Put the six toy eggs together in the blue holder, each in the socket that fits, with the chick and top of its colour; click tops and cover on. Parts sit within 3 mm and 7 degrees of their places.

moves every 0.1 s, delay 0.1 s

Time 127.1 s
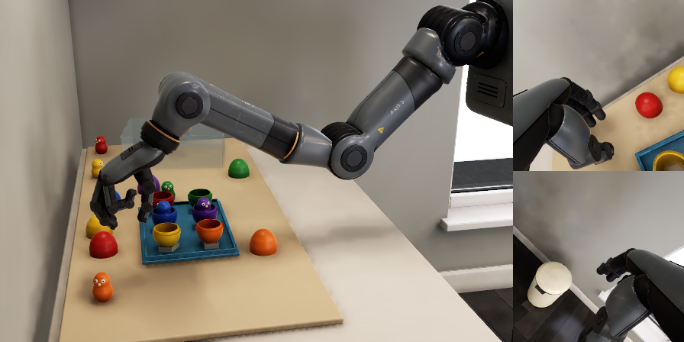C520 R652599686499600500463500593096t517487622i529606623m506607625r482607621e687619616 L445612505500600500596500529033t516478623i526428625m506428625r487460567e540597549

L490501460
L491501466
L493502474
L496503483
hold
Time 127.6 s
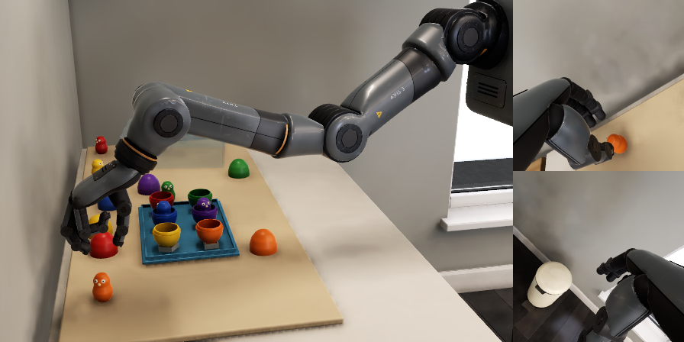C520 R652599686499600500463500593096t517487622i529606623m506607625r482607621e687619616 L439613485500600500596500529033t516478623i526428625m506428625r487460567e535585537

hold
hold
hold
L500510500
L501521500
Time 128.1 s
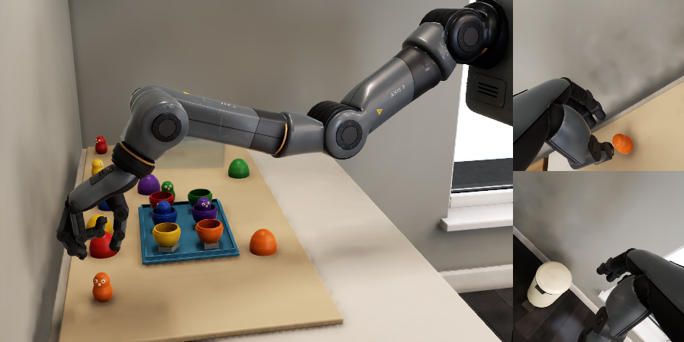C520 R652599686499600500463500593096t517487622i529606623m506607625r482607621e687619616 L439613483500600500596500529033t516478623i526428625m506428625r487460567e535584536

L501526500
L500525500
L500520500
L501513500
L501506500
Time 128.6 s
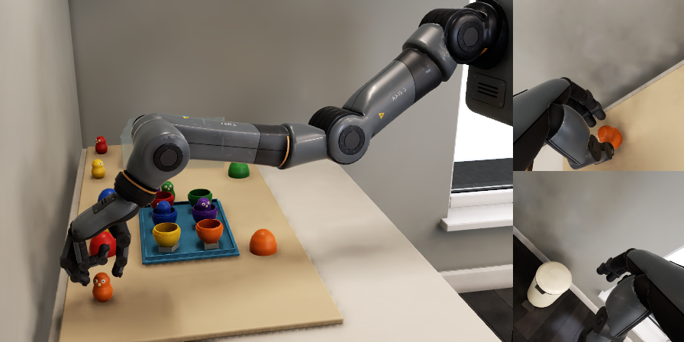C520 R651599686500600500463500593096t517487622i529606623m506607625r482607621e687619616 L439625483500600500596500529033t516478623i526428625m506428625r487460567e536587536

hold
L500500500
hold
Lt500497500i500503500m500503500
Lt500495500i500505500m500505500
Lm500505500
Lt500496500i500505500m500505500
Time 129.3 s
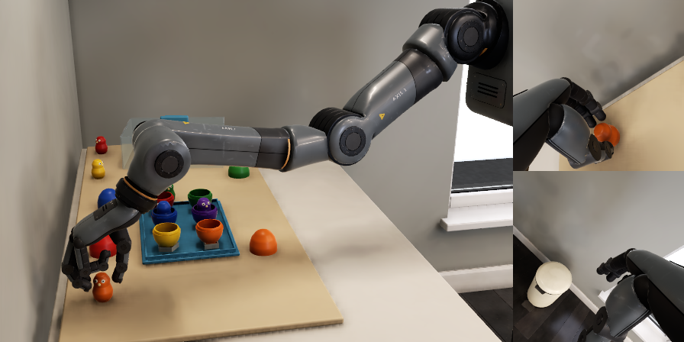C520 R652599686500600500463500593096t517487622i529606623m506607625r482607621e687619616 L439627483500600500596500529027t517475623i525431625m506431625r487460567e536587536

Lt500496500i500505500m500505500
Lt500499500i500505500m500505500
Lt500501500i500499500m500505500
Lt501499500i500502500m500501500
Lt501493499i500503499m500501499r500500499
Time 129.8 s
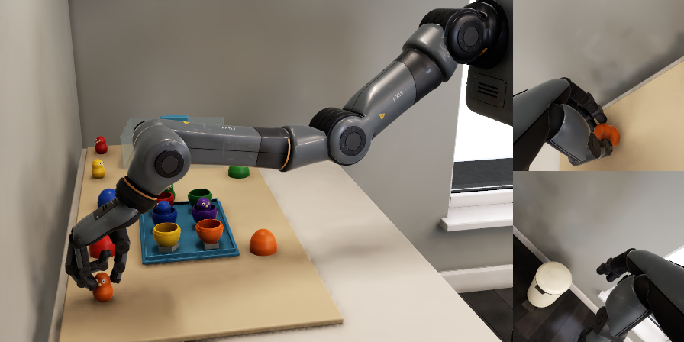C520 R652599686500600500463500593096t517487622i529606623m506607625r482607621e687619616 L439627483500600500596500529022t516474624i525435625m506437625r487460567e536587536

Lt501490498i500505499m500501499r500500497
Lt500492498i500504499
L500499500m500502499r500500497
L500496500m500503499r500500497
L501487502i500505499r500500497
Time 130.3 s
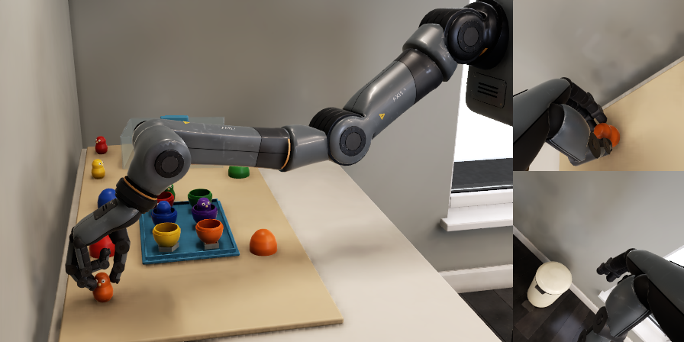C520 R652599686500600500463500593096t517487622i529606623m506607625r482607621e687619616 L439627483500600500596500529020t516473623i525435625m506437625r487460564e536587536

L504479505t501493499r500500497
L513477514r500500497
L521477524t501492499e509523520
L528480533t501491498r500499498
L533485539t501490497i500506498m500504498r500499498
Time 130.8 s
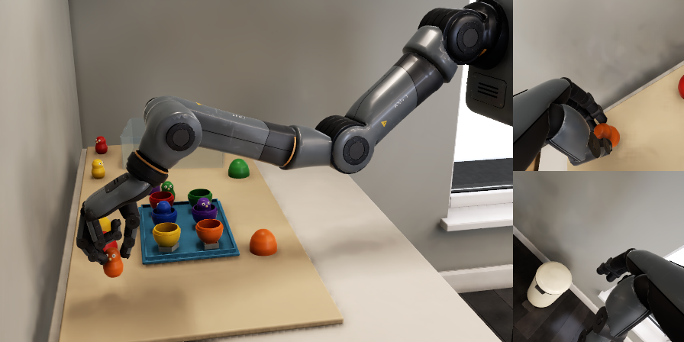C520 R651598686500600500463500593096t517487622i529606623m506607625r482607621e687619616 L444617489499600500596501529020t516473624i525435625m506437625r487460559e539593541

L535489541
L535492541r500499499
L536496541
L536499541
L533500539t501491498m500503499r500499499
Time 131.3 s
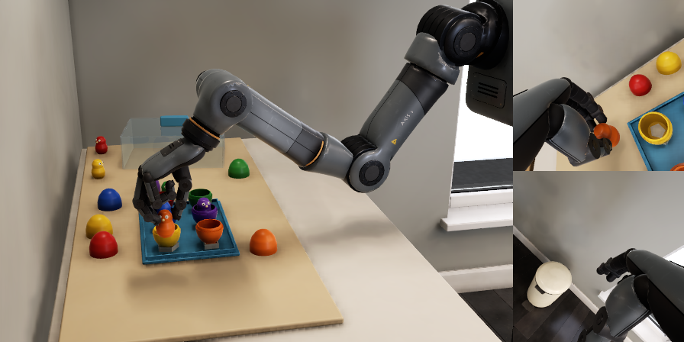C520 R652599686500600500463500593096t517487622i529606623m506607625r482607621e687619616 L466611513499600499595502530019t516472623i525435625m506438624r487458557e554610561

L529502535
L522504527
L515506518
L508504509
hold
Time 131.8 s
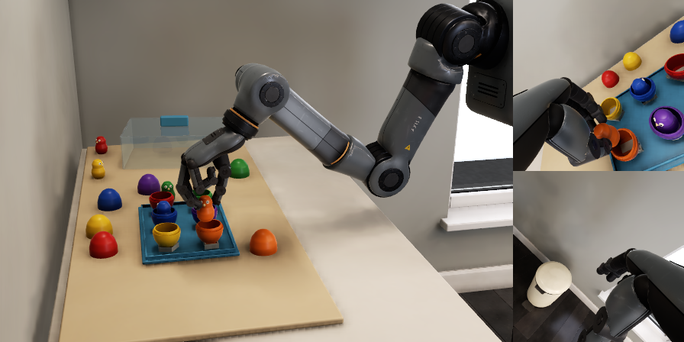C520 R652599686500600500463500593096t517487622i529606623m506607625r482607621e687619616 L478612527499600499595501530019t516472623i525435625m506437624r486458556e563615569

L500501500
hold
hold
hold
L500505500501501500500
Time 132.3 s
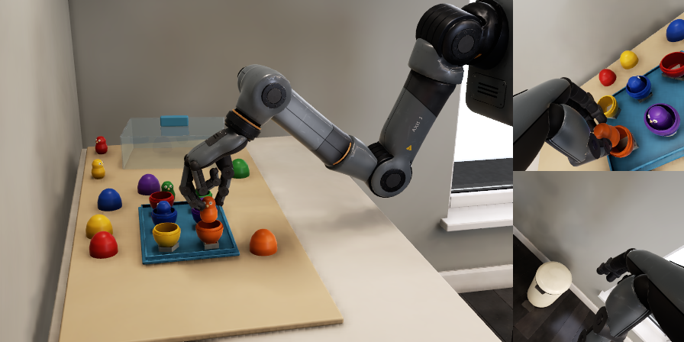C520 R652599686500600500463500593096t517487622i529606623m506607625r482607621e687619616 L478613528500600500596500530019t516472623i525435625m506437624r486458556e564615570

L500511500502500501500
L500515500501500501500
L500516501
L501513500
L500509500
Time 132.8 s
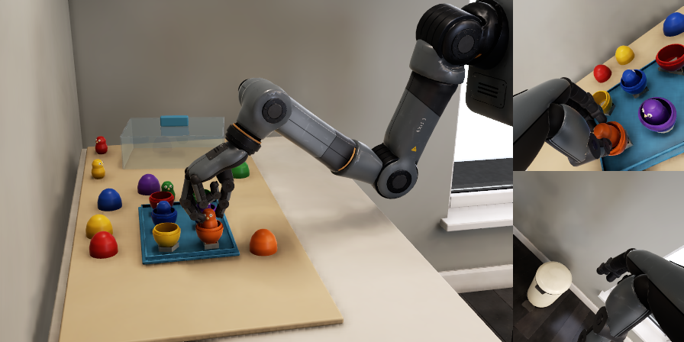C520 R652599686500600500463500593096t517487622i529606623m506607625r482607621e687619616 L478620528499600501596500529019t516472623i525435625m506437624r486458556e567616571

hold
hold
L501500500
hold
L500500500t501493499i500504499m500502499
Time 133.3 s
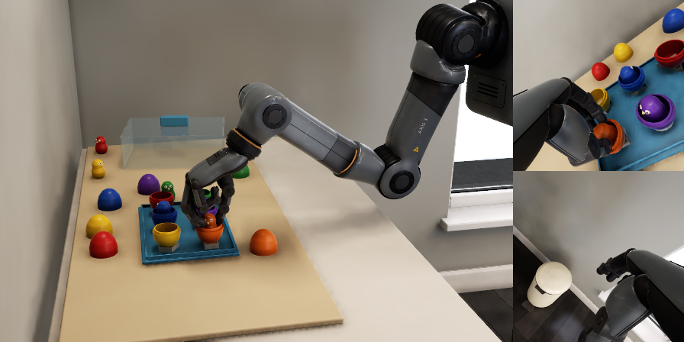C520 R652599686500600500463500593096t517487622i529606623m506607625r482607621e687619616 L478621528499600501596501529019t516472623i525435625m506437624r486458556e568617571

Lt500498500i500501500m500501500
Lt500501500i500499500m500499500
Lt500501500i500499500
Lt500502500i500498500m500498500
Lt500502500i500497500m500497500
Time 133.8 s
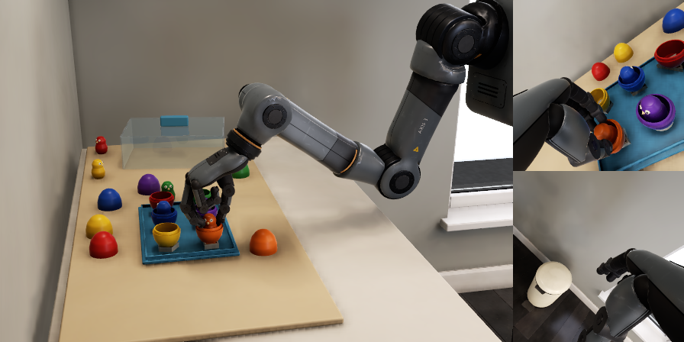C520 R652599686499600500463500593096t517487622i529606623m506607625r482607621e687619616 L478621528499600501596501529023t516474624i525434625m506436624r486458556e568617571

Lt500505500i501494500m500493500r500501502
Lt501504500m500493500r500501505
Lt501502500i500497500r500501505
Lr500501506
L500498500r500501505
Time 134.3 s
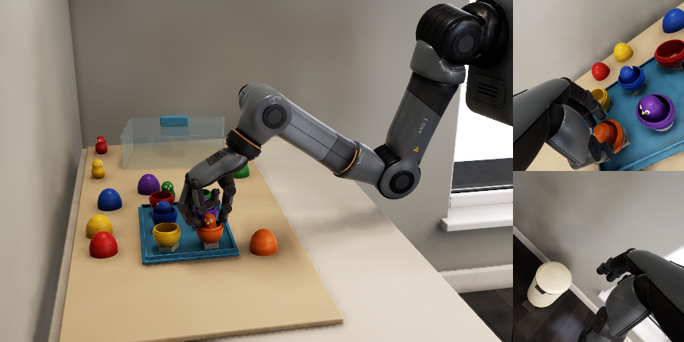C520 R652599686500600500463500593096t517487622i529606623m506607625r482607621e687619616 L478621528499600501596501529033t517478624i526428625m506429624r487459561e568617571

L500491500r500501505
L499483502
L494481512500501500500
L489483524499503500500
L484489534499505499500
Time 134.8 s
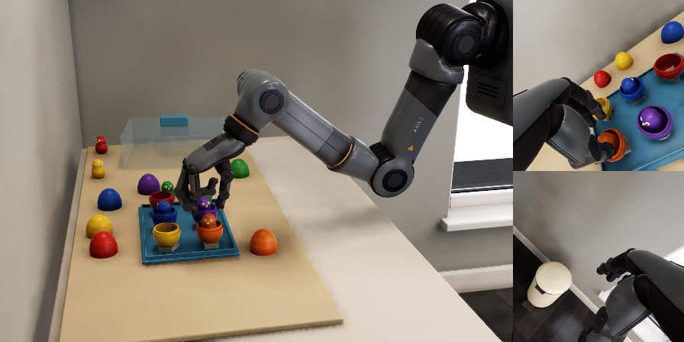C520 R652598686499600500463500593096t517487622i529606623m506607625r482607621e687619616 L477614531499600501596501528033t517478624i526428625m506428624r487460567e565615571

L480494540499506499500
L479497543499506499500
L480498543500506500500
L480499543500506500500
L480500543500505500500
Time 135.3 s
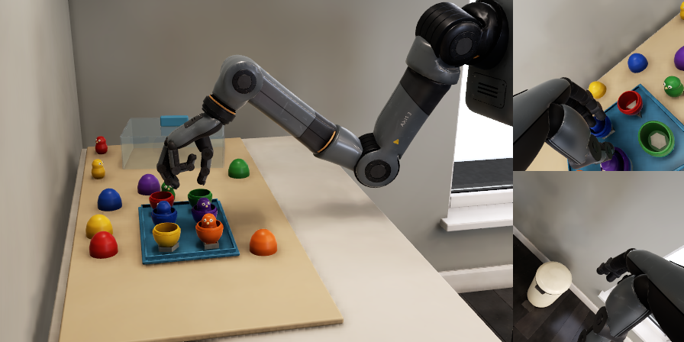C520 R652599686500600500463500593096t517487622i529606623m506607625r482607621e687619616 L466612554500600500599500517033t517478624i526428625m506428624r487460567e560613577

L480500543500505500500
L480501542501506501500
L482501538501506501500
L484501534500505500500
L487502528500504500500
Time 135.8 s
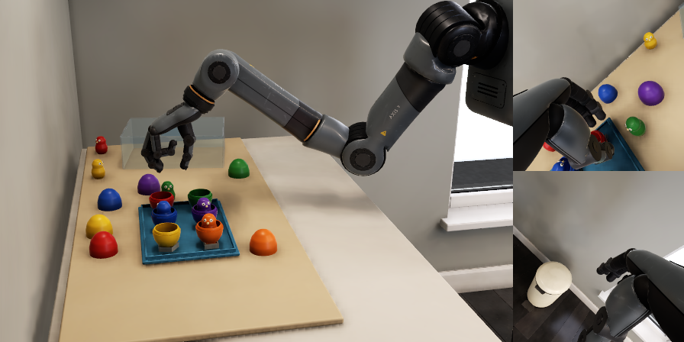C520 R652599686500600500463500593096t517487622i529606623m506607625r482607621e687619616 L455612577500600500600500507033t517478624i526428625m506428624r487460567e555609584

L490503520
L495502511
hold
hold
L500500499500501500500
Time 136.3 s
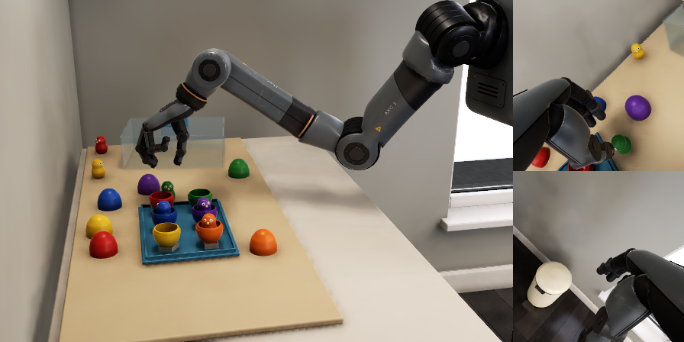C520 R652599686500600500463500593096t517487622i529606623m506607625r482607621e687619616 L452613584500600500600500504033t517478624i526428625m506428624r487460567e553607587

L500500500
hold
L501502500
L501510499
L501520497
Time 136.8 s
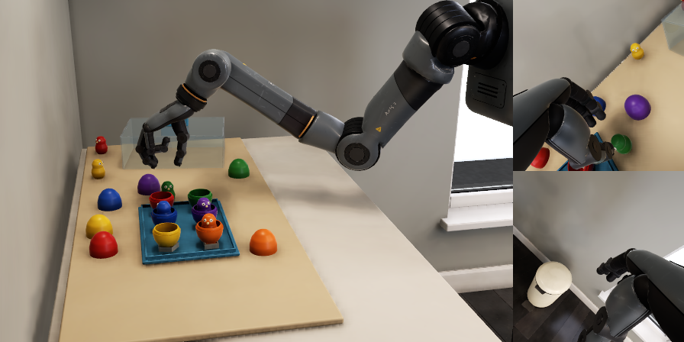C520 R652599686500600500463500593096t517487622i529606623m506607625r482607621e687619616 L452614584500600500600500503033t517478624i526428625m506428624r487460567e553607587

L500525498
L500526499
L501521500
L500513500
L500506500
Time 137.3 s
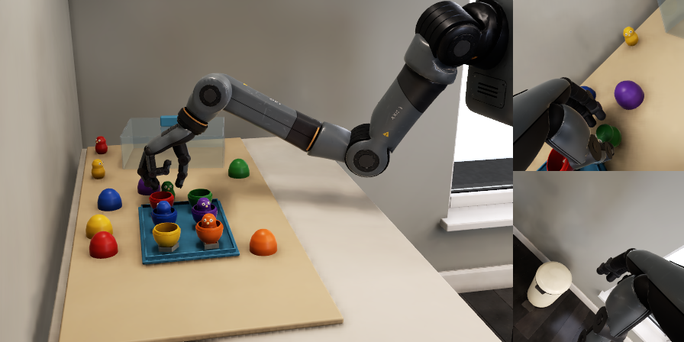C520 R652599686500600500463500593096t517487622i529606623m506607625r482607621e687619616 L452626583500600500600500503033t517478624i526428625m506428624r487460567e558610585

hold
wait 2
Lt500495500i499506500m500505500
hold
Lt500495500i499506500m500505500
Lt500496500i499506500m500505500
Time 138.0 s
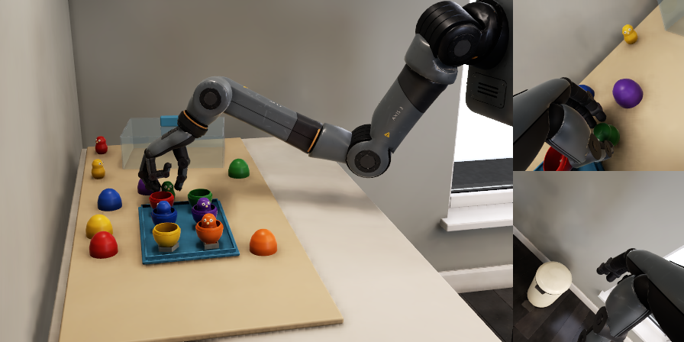C520 R652599686500600500463500593096t517487622i529606623m506607625r482607621e687619616 L452627583500600500600500503026t517475624i525432625m506432625r487460567e558610585

Lt500501500i500501500m500505500
Lm500505500
Lm500505500
Lt500497499i500503499m500500499
Lt501492499i500505499m500501499r500500499
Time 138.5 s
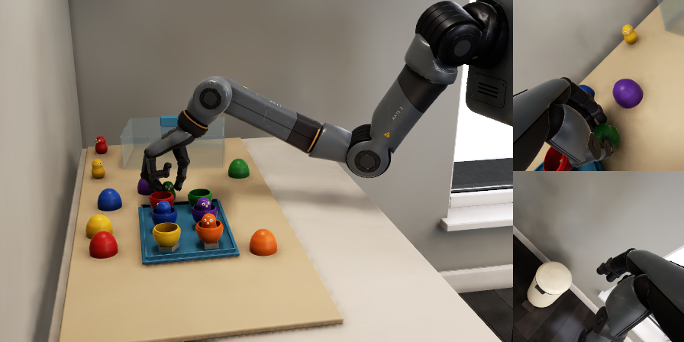C520 R652599686500600500463500593096t517487622i529606623m506607625r482607621e687619616 L452627583500600500600500503023t517476624i525434625m506438625r487460567e558610585

Lt500493499m500500499r500500497
L500499500
L500498500t501493499m500502499r500500497
L500493500i500505499m500503499r500500497
L501485499r500500497
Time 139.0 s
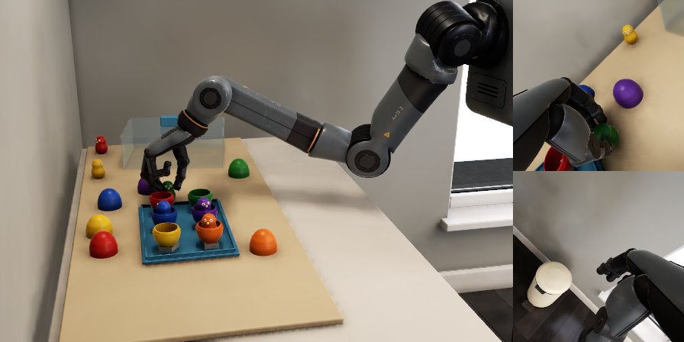C520 R652599686500600500463500593096t517487622i529606623m506607625r482607621e687619616 L452626583500600500600500503021t516474624i525436625m506437624r487460563e558610585

L505478496r500500497
L510473491
L518473484
L525477477r500499498
L529485474t501492498
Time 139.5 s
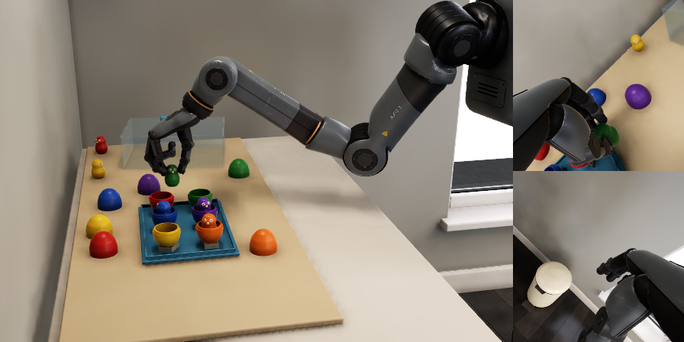C520 R651599686500600500463500593096t517487622i529606623m506607625r482607621e687619616 L456615579500600500600500503020t517474624i525436625m506438624r487460560e557610585

L529494474t501491498i500506498m500503499r500499498
L524500478t501490498r500499498
L517505484
L510506491t501492498i500505499r500499499
L504504496t501494499m500502500
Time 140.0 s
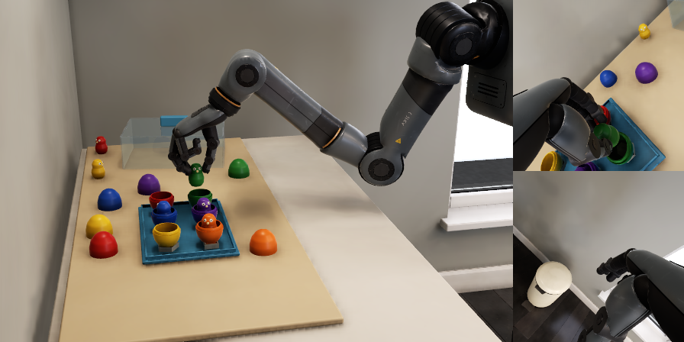C520 R652599686500600500463500593096t517487622i529606623m506607625r482607621e687619616 L470612567500600500600500503020t516473624i525436625m506438624r487458557e564614582

hold
L500500500m500502499r500500501
hold
L500503500
L500508501e505501504
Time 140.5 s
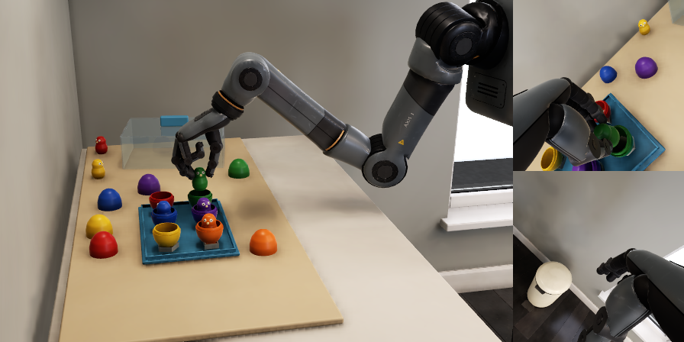C520 R652599686500600500463500593096t517487622i529606623m506607625r482607621e687619616 L471613566500600500600500503020t516474624i525436625m506438624r487458557e565614581

L500513501
L499515500
L500514499
L500511499
L500506500
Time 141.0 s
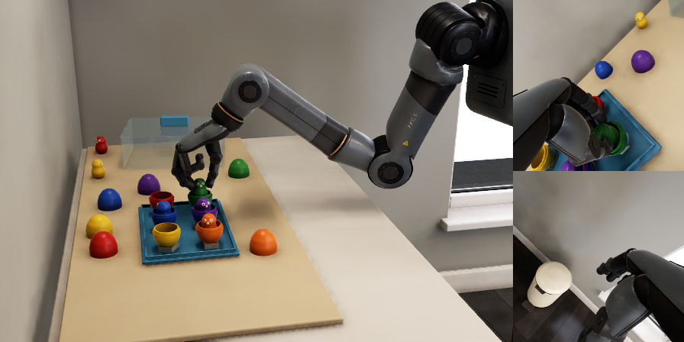C520 R652599686500600500463500593096t517487622i529606623m506607625r482607621e687619616 L471619566500600500600500503020t516474624i525436625m506438624r487458558e569615582

hold
hold
L501500500
hold
hold
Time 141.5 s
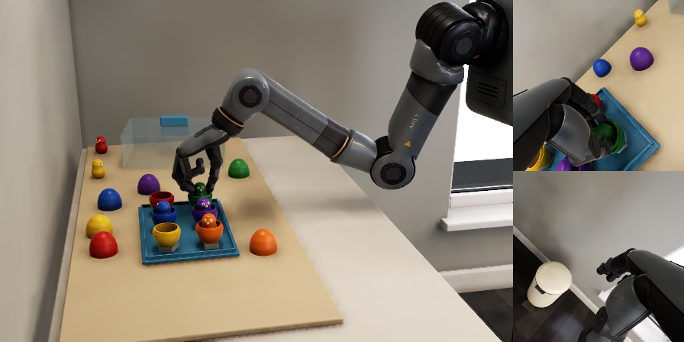C520 R652599686500600500463500593096t517487622i529606623m506607625r482607621e687619616 L471621566500600500600500503020t516474624i525436625m506438624r487458558e570615582

Lt501496499i500502499m500501500
L500499500t500499500i500500501m500501500
Lt500501500i500499500m500499500
Lt500502500i500499500m500498500
Lt500503500i500498499m500497500
Lt500503500i500497500m500497500
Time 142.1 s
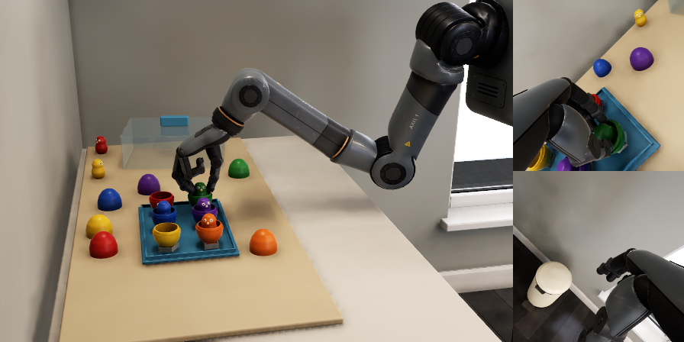C520 R652599686500600500463500593096t517487622i529606623m506607625r482607621e687619616 L471621566500600500600500503023t516475624i525435625m506436624r487458558e570615582

Lt500507500i501491500m500491500r500501503
L500498500t500511500i501486500m500486500r500501505
L500490500t501513500i501485500m500484500r500501505
L498482502t501509500r500501505
L488483512500503500500m500494500r500501504
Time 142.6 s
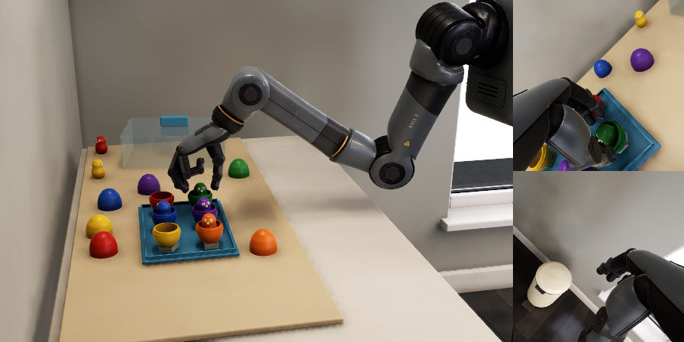C520 R652599686500600500463500593096t517487622i529606623m506607625r482607621e687619616 L471619566500600500600500503048t516486624i526421625m506422625r487459562e569615582

L477490523500505500500t500501500
L469496532500507500500r500500502
L465498536500508500500
L463500538500508501500
L464502538501509501500
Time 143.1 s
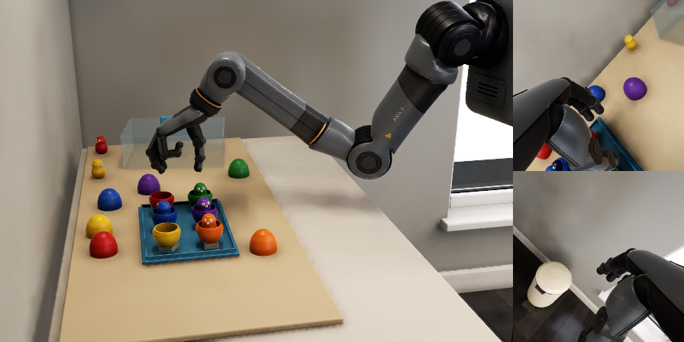C520 R651599686499600500463500593096t517487622i529606623m506607625r482607621e687619616 L458614579501600500600499493057t517490624i527417625m506417625r487460566e557610584

L468504534501508501500
L471506530500507501500
L478510523500506501500
L485511515501504501500
L493507508501502501500
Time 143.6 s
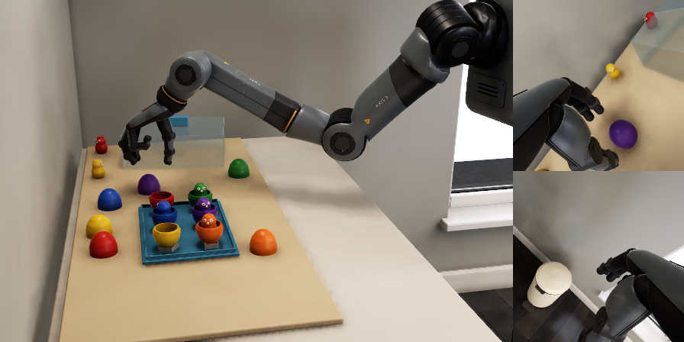C520 R651599686499600500463500593096t517487622i529606623m506607625r482607621e687619616 L441617597501600499598499479057t517490624i527417625m506417625r487460567e546601587

L498502503
hold
hold
L500511499
L500521498
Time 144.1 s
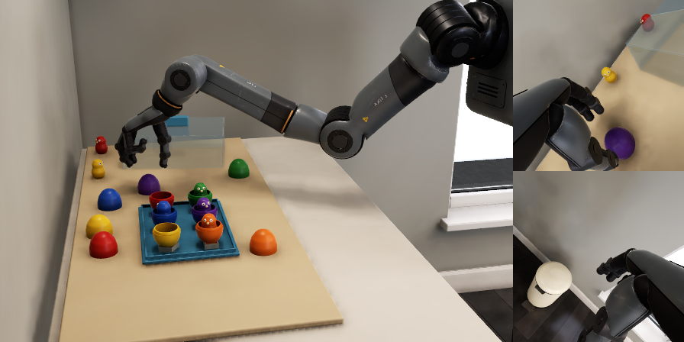C520 R652599686499600500463500593096t517487622i529606623m506607625r482607621e687619616 L439619599500600500597500477057t517490624i527417625m506417625r487460567e545601587

L501526499
L501525499
L500519500
L500513500
hold
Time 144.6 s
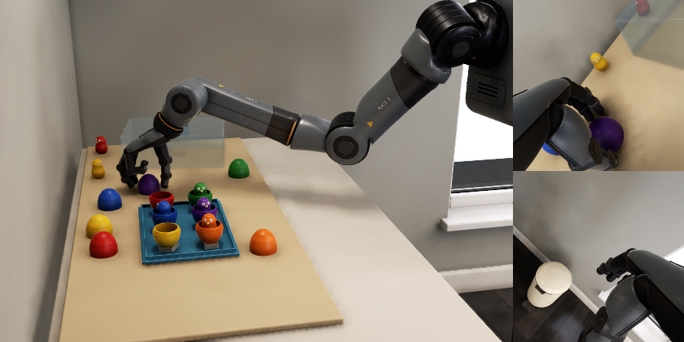C520 R652599686500600500463500593096t517487622i529606623m506607625r482607621e687619616 L439631599500600500597500478057t517490624i527417625m506417625r487460567e548603586

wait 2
L500500500
Lt500499500i500502500m500503500
Lt500497500i500504500m500505500
Lm500505500
Lt500496500i500505500m500505500
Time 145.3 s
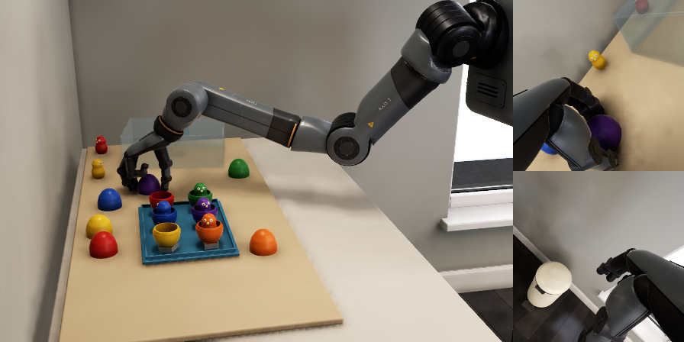C520 R652599686500600500463500593096t517487622i529606623m506607625r482607621e687619616 L439632599500600500597500477055t517490624i527418625m506419625r487460567e548604585

Lt500497500i500505500m500505500
Lt500496500i499506500m500505500
Lt500501500i499506500m500505500
Lt500498499i500502499m500501499
Lt500491499i500504499m500503499r500500498
